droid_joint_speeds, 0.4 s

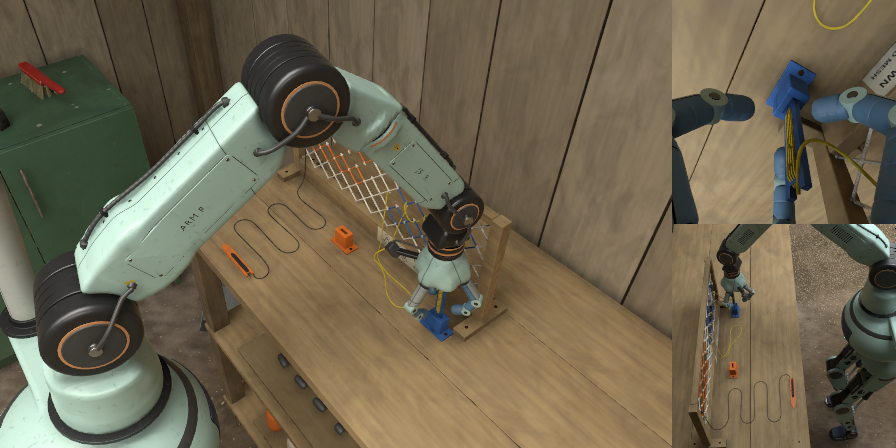R joints 13 40 97 2 37 -14, 511 -117 888, 1 0 -100, 100 0 1, 49, tips 0 -33 134, 27 16 133, -28 16 133. Torso joints 308. Base. Camera -51 -576 1742, 44 59 -68, 80 -60 -1

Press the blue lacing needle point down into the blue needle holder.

[0.00, -0.02, 0.01, 0.00, 0.01, 0.00, 0.69, 0.000, 0.004, 0.004, -0.011, -0.006, 0.004, 0.014, -0.006, 0.002, 0.000, 0.000, 0.000, 0.000]
